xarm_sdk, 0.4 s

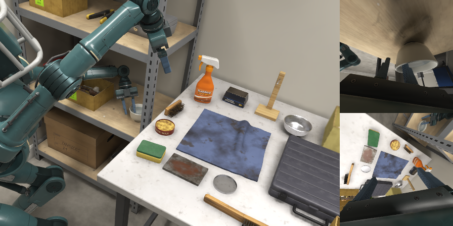R 547 -123 1177, 40 20 -89, 0 98 22, 110. L 574 335 626, 12 -61 -79, 98 -6 19, 34. Camera 238 -1002 1633, 31 75 -58, 95 -29 14
right.set_servo_cartesian([547.5, -122.9, 1176.9, 166.4, 23.1, 174.6])
right.set_gripper_position(850)
left.set_servo_cartesian([573.7, 334.7, 625.6, 166.4, 36.0, 78.5])
left.set_gripper_position(263)

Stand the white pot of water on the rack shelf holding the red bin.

right.set_servo_cartesian([547.5, -123.0, 1176.9, 166.4, 23.1, 174.5])
left.set_servo_cartesian([565.0, 350.9, 653.4, 166.4, 36.5, 78.6])
left.set_gripper_position(572)
